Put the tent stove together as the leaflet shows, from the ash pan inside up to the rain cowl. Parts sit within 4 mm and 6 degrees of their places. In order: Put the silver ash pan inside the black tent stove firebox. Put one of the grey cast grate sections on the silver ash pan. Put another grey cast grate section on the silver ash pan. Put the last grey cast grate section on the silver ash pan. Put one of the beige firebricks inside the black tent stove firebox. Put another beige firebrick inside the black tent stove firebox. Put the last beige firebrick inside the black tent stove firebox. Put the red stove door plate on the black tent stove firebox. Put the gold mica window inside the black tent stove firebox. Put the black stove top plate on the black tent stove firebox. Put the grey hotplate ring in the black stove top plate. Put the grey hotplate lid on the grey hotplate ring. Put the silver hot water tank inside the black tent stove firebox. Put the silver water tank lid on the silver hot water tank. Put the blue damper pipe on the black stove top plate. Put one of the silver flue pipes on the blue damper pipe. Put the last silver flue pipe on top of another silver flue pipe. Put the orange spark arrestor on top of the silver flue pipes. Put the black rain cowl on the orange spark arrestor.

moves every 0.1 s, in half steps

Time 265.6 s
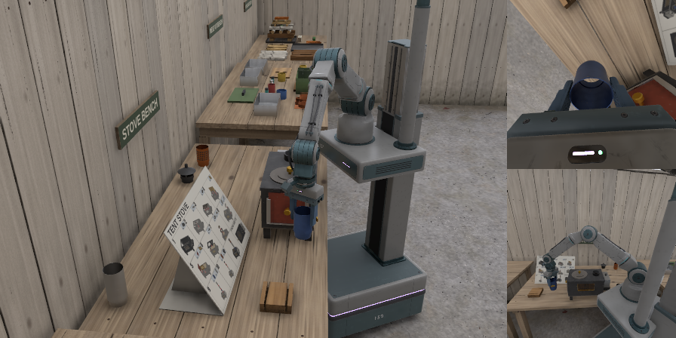C526 R532701573500600501420500560059e559596642

R470388565500504500500
R467396578500506500500
R466408590502508499500
R469422601502510499500
R471432610500510500500
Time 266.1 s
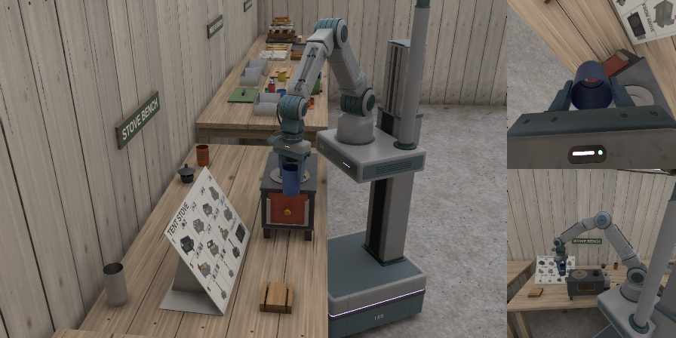C526 R524675595501600501424500565059e562576663

R478444620500512500500
R486452624500514500500
R495460627502514501500
R502466631502512501500
R513474632502512499500
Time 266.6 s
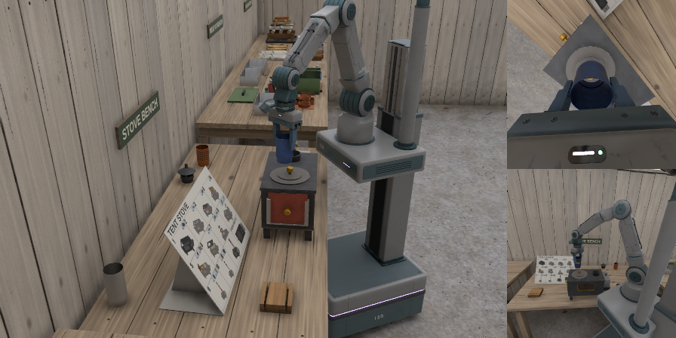C526 R522663629500600501432500573059e573562686

R523480632501512498500
R531492624500510500500
R536504615502508501500
R532526591502506499500
R524540564
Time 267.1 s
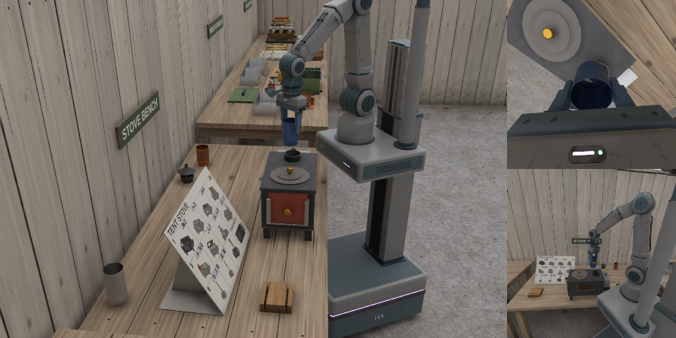C526 R530663660501600501439500579059e589556703

R514544535500502500500
R505538514
R501522502
R500506500
hold
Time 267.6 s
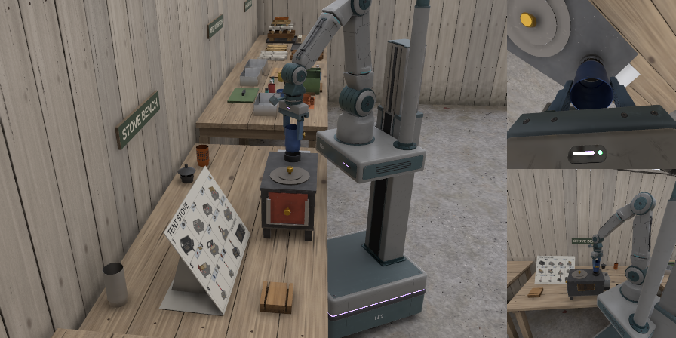C526 R532670664501600501439500580059e588556702

hold
R498500499
R500504500
R499508502502500501500
R499510502
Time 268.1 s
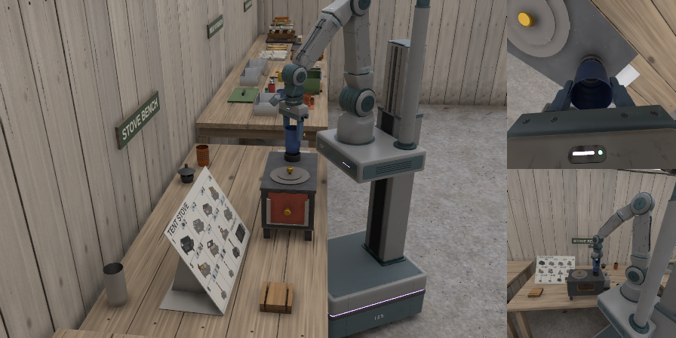C526 R532671664500600501439499580059e587556702

R500510500
R500510500
R500510500
R500510500
R500510500
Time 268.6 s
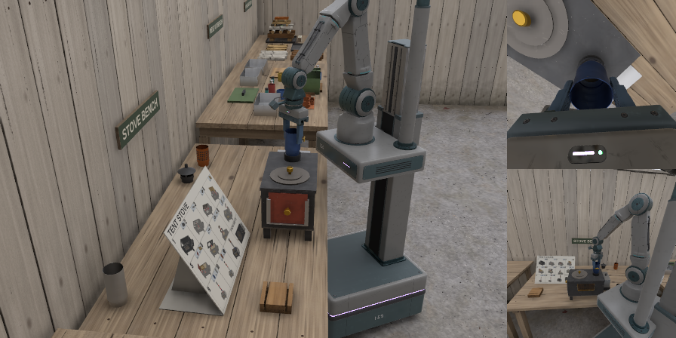C526 R532675664500600502439499580059e585556701

R500510500
R500510500
R499510502
R499510502
R500508500
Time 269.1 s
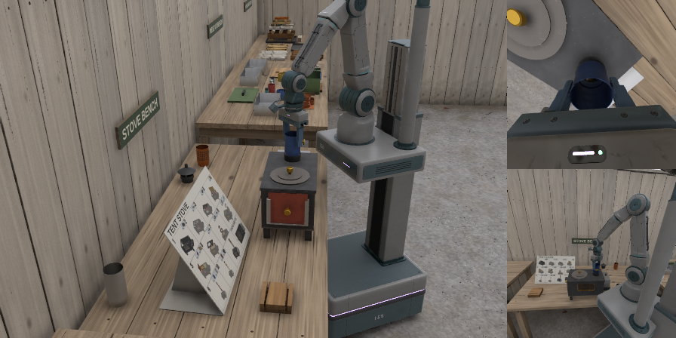C526 R532677665500600502439499580059e583557699

R500508500
R500510500
R500510500
hold
R500500500
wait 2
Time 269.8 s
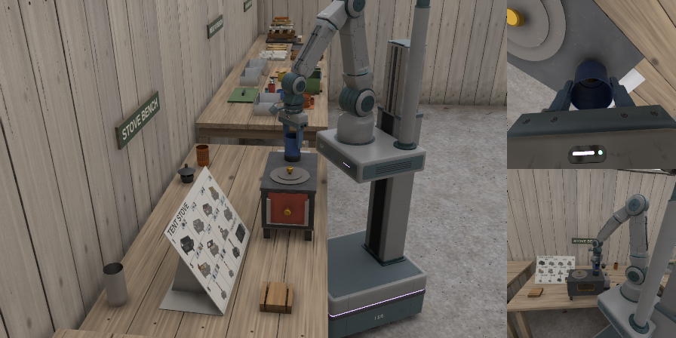C526 R532679664500600501439499580059e582557699

hold
hold
hold
R500500500500500500511
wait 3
R500498500
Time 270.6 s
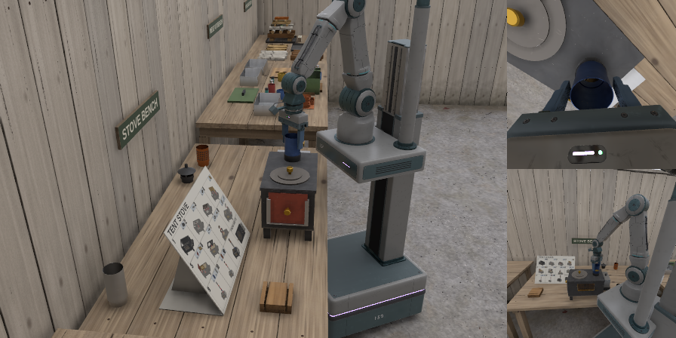C526 R532679664500600502439499580070e582557699

R500496500
R500484500
R500462500
R499442502
R498430506
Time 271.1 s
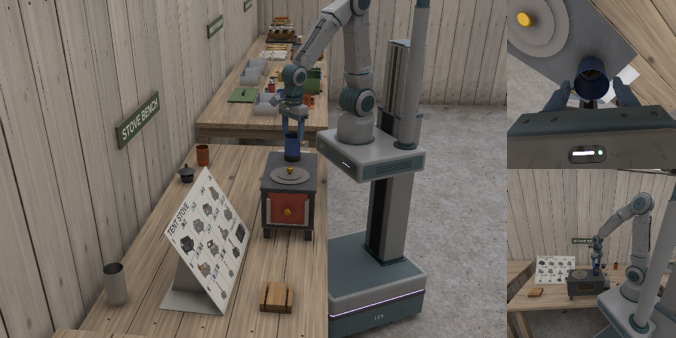C526 R532670665500600501439499580070e587556702

R489434520500504500500
R476450545499510502500
R462470573497516503514
R449484598497524505500
R447494612497530505500
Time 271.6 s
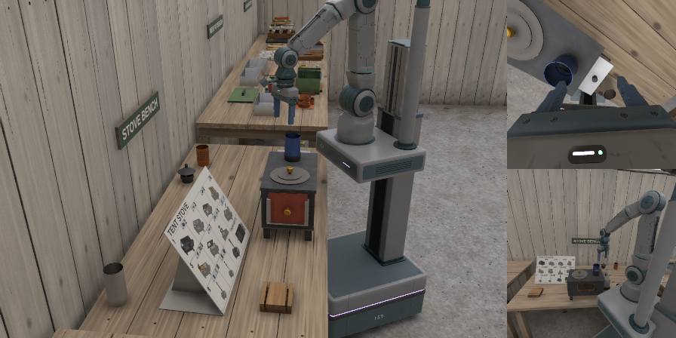C526 R523660682498600499452500588084e595555708

R450500617496534507500
R455506616497538510500
R458510617499540512500
R463512616499542512500
R469512618499544510500
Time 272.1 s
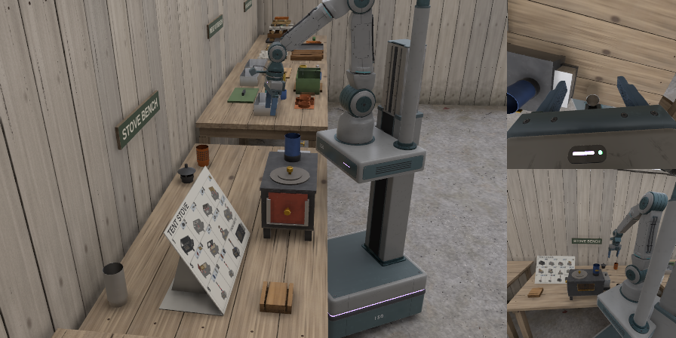C526 R513662713488599499486500599084e593555711

R472514619499544510500
R476516620501544513500
R482518621503544513500
R486518623503544511500
R490520622503544511500
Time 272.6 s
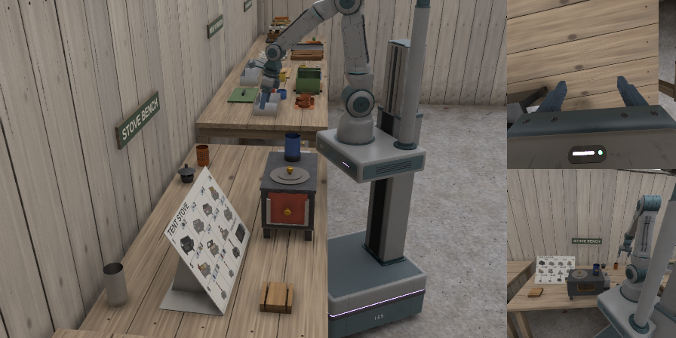C526 R508666746479598506527500596084e585556713

R496520623505542512500
R500522624506540510500
R504526625506536508500
R510532627504532507500
R515538624504530507500
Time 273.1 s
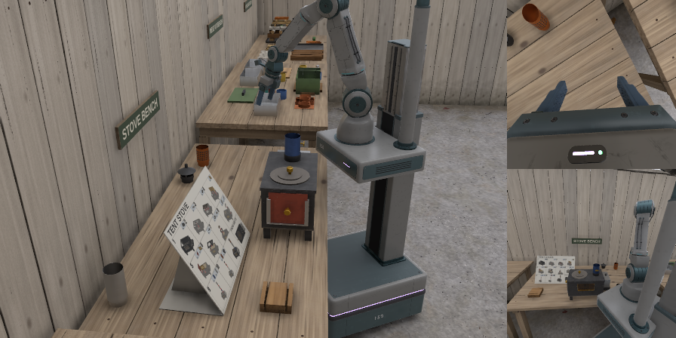C526 R509673779475595518558500581084e571560719

R516544610505524505500
R514552580503516503500
R511546551503508503500
R506526522
R501506504
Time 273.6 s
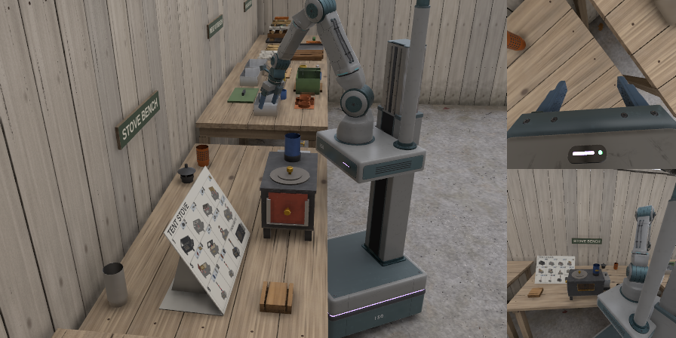C526 R512683795475594523567500575084e561565731

R499498498500500500500
hold
R500500500
B499500502
B497500508
B494500520
